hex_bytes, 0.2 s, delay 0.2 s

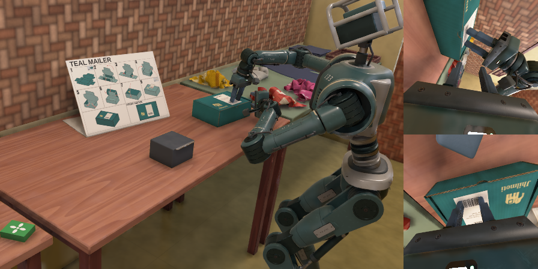R 222 629 1836, -15 98 10, -66 -2 -75, 35. L 292 595 1753, -23 14 96, -13 -98 11, 40. Base. Camera 723, 4 41 91, 99 -10 0

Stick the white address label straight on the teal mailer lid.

75584E65C8008008005D6800800800800800800A28800800800
